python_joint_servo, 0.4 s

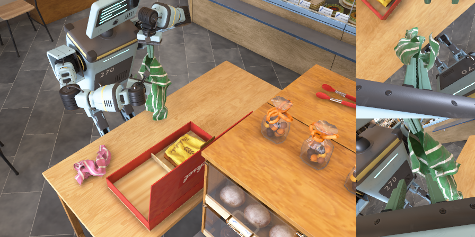R joints 123 28 -90 71 -8 97 -67, 451 -62 408, -72 64 -27, 69 66 -29, 39. L joints 144 18 -76 89 121 -112 -155, 400 52 466, 0 -1 -100, -83 -56 1, 2. Torso joints 436. Base. Camera 1579 -834 1433, -54 48 -69, 68 73 -2
right.servo_j([2.149, 0.488, -1.572, 1.236, -0.144, 1.690, -1.169])
right.gripper.move(0.039)
left.servo_j([2.517, 0.308, -1.320, 1.545, 2.118, -1.948, -2.710])
left.gripper.move(0.002)
torso.move(0.436)
base.move(0.000, 0.000, 0.000)

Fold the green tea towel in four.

right.servo_j([2.125, 0.429, -1.595, 1.201, -0.066, 1.746, -1.129])
right.gripper.move(0.035)
left.servo_j([2.542, 0.320, -1.337, 1.579, 2.153, -1.926, -2.689])
left.gripper.move(0.001)
